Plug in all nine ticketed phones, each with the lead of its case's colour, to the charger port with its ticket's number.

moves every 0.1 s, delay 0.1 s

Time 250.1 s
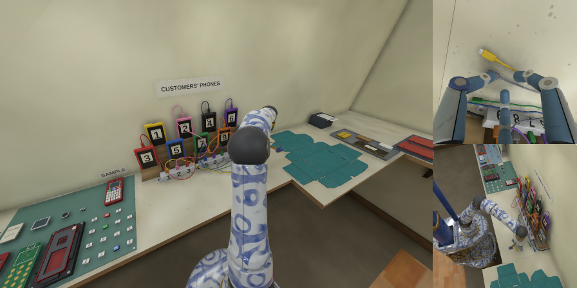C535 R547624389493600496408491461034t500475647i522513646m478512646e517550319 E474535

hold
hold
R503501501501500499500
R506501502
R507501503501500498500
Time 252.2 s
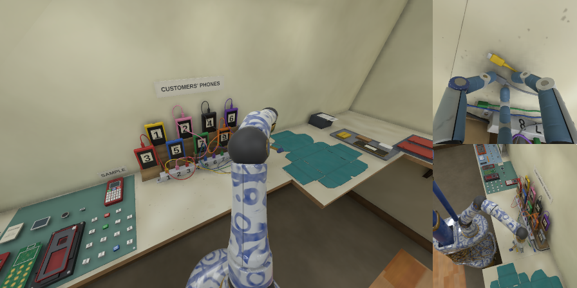C535 R550626391495600498408495460027t500475646i518510646m484509647e517551321 E474535

Ri496498500m504498500
Rm505498500
Ri496498500m505498500
Ri496498500m505497500
Rm500500499
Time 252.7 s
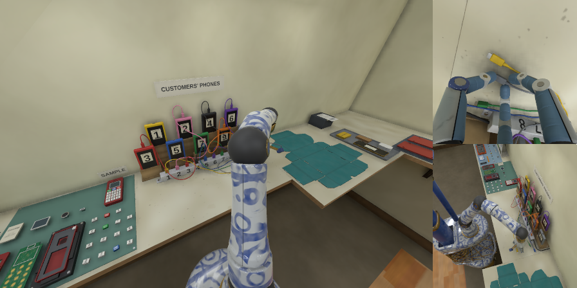C535 R550626391495600498408495460019t500475646i513508646m489507647e517551321 E474535

Ri496498500
Ri496498500
Ri498499500
Rt500505498i494496496m508495496
hold
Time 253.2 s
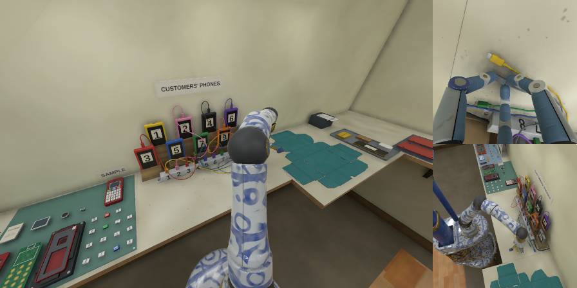C535 R550626391495600498408495460017t500475646i510506647m488507646e517551321 E474535

Rt500506498
R500501500i495496497
R500500500t500508498i494495496m507495497
R499499500i492495495m509494495
R499498500t500509497i491494494m510493494
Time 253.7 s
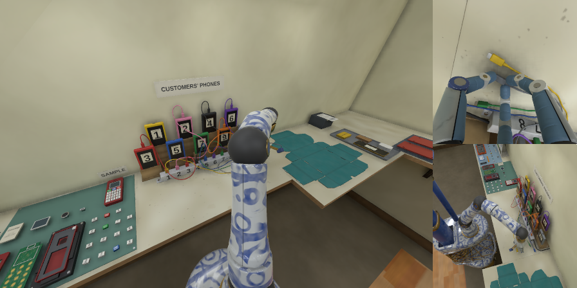C535 R550626391495600498408495460015t500475646i509506646m490506646e517551321 E474535

R500497500t500507497i492495495m509495495
R500495500t500505498i491496495m509495495
R500491499t500506498i490496495m510495495
R500488499t500507497i489495494m511494494
R500488500t500508497i488495494m513494493
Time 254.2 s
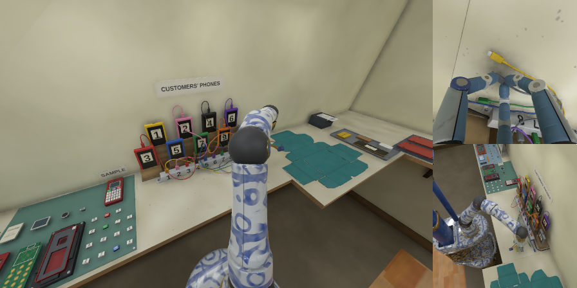C535 R550623391495600497408494460010t500479645i508503645m491504645e517551320 E474535

R500492501t500509496i487494492m514493492
R500497500t500510496i486493492
Rt500511495i485493491m516492490
Rt500512495i484492490
R500497500t500513494i483492489m517492489
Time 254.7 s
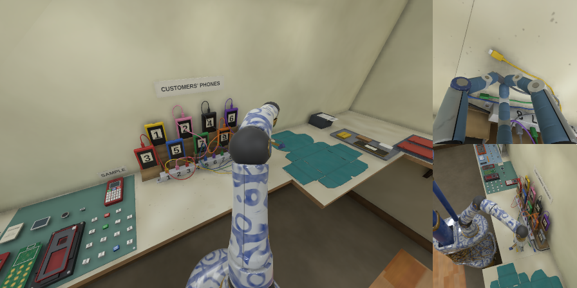C535 R550620391495600497408494460010t500479646i508503645m492503645e517551320 E474535

R501484499503505501500
R502468497506511504500
R502456498510517507500
R501452501512521509500e503489479
R499454504512523511500
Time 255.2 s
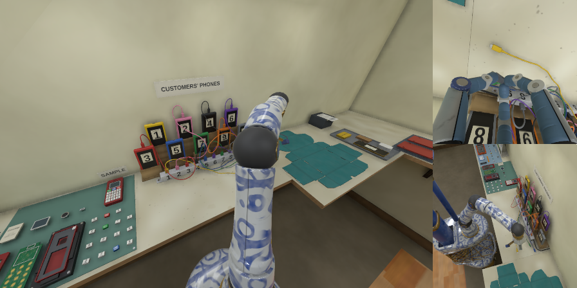C535 R551606391489599509403492477009t500479646i508503645m492503645e519547314 E474535

R498459507511524512500
R498464509511524514500
R496469511511522515500
R496472513510522516500
R496476515509521517500
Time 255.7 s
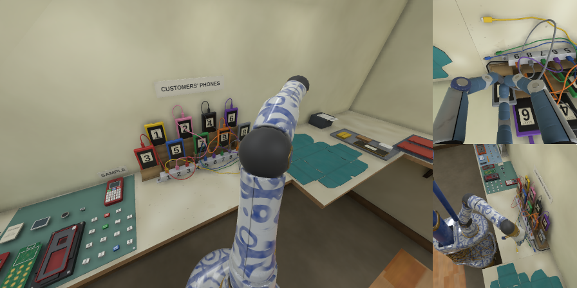C535 R549586396477590536406470514009t500479646i508503645m492503645e521543306 E474535

R495479516509521519500
R494482517509520519500
R492484519509519520500
R491488521508518521500
R491492522508517522500
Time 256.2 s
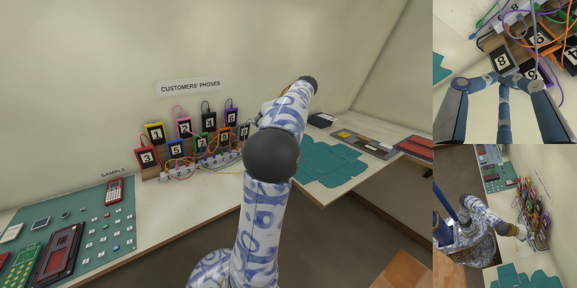C535 R545576406466573560432437538009t500479646i508503645m492503645e522542302 E474535

R490496525507516523500
R488502528507514524500
R487508530507513524500
R489511526505510520500
R490513520503507515500
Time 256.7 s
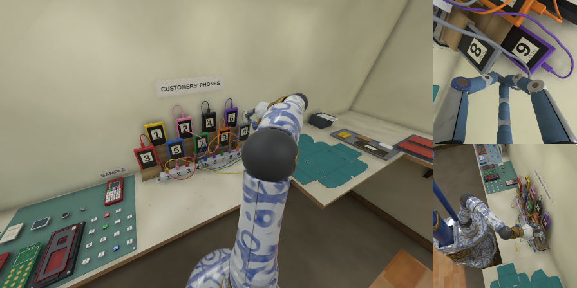C535 R539576420459549577475413542009t500479646i508503645m492503645e522542303 E474535

R495509511502504507500
R498503503
R500500500501500500500
hold
hold
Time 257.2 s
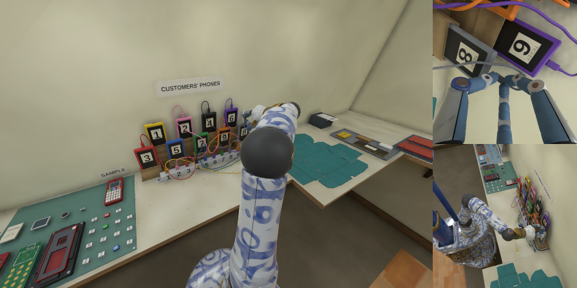C535 R537578425458543580485410540009t500479646i508503645m492503645e521543305 E474535

hold
hold
hold
hold
hold
